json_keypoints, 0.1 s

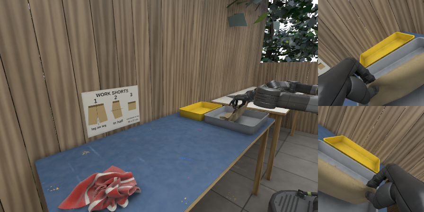R 553 -97 155, 33 12 -94, 94 0 33, 3, tips 13 37 123, 22 52 126, 4 58 124, -13 50 123, -27 49 109. L 554 107 155, 34 -13 -93, -94 0 -34, 1, tips 19 -34 123, 21 -50 126, 5 -49 123, -13 -47 122, -28 -86 110. Base. Camera 109 1328 491, 71 -66 -26, -69 -73 -3
{"right": {"points": [513.3, -112.0, 267.1, 541.6, -97.2, 150.9, 563.6, -97.2, 158.6], "thumb": [13.0, 36.8, 123.2], "index": [21.7, 52.4, 126.3], "middle": [4.1, 57.8, 124.3], "ring": [-13.0, 49.6, 122.7], "little": [-27.1, 49.3, 108.7]}, "left": {"points": [513.1, 121.7, 266.9, 543.7, 106.7, 151.3, 563.5, 106.7, 158.5], "thumb": [18.7, -33.8, 123.4], "index": [21.4, -50.4, 125.7], "middle": [4.8, -49.4, 123.4], "ring": [-12.6, -47.0, 121.8], "little": [-27.5, -85.7, 109.7]}, "base": [0.0, 0.0, 0.000]}

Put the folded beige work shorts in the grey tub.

{"right": {"points": [510.1, -111.9, 262.2, 540.0, -97.2, 146.5, 558.9, -97.2, 153.1], "thumb": [20.6, 71.7, 104.6], "index": [18.2, 25.8, 112.8], "middle": [4.5, 49.8, 120.4], "ring": [-12.0, 47.0, 121.7]}, "left": {"points": [510.2, 121.8, 261.6, 541.2, 106.8, 146.2, 560.1, 106.8, 153.0], "thumb": [19.9, -67.2, 107.1], "index": [18.0, -26.9, 113.1], "middle": [4.9, -42.1, 119.4], "ring": [-12.6, -46.8, 121.7]}, "base": [0.2, 0.3, 0.000]}
